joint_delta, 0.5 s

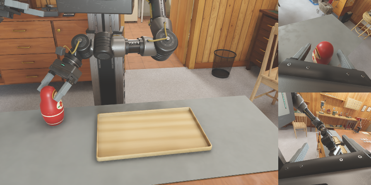R joints 22 44 5 135 -67 27 -129, 378 -169 1109, 5 98 -17, 92 2 40, 110. L joints 47 12 -75 100 -15 -59 -111, 563 -88 873, 67 -47 -57, -58 -82 0, 86. Torso joints 743. Camera 1201 239 1292, -84 -2 -54, -3 100 2

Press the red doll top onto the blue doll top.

R501500501500500501502500 L442485691640175388648500 T499
